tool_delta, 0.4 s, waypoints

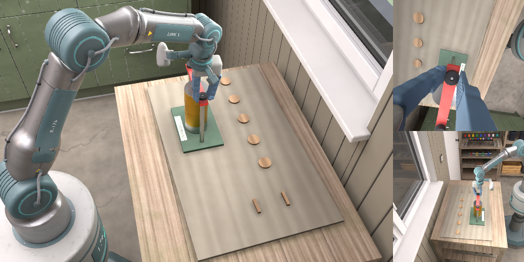R 6 928 922, -6 100 -1, -98 -6 -18, 27. Base. Camera 1182, 0 77 64, 100 0 0

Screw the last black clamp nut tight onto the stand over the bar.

R490495499500492608487
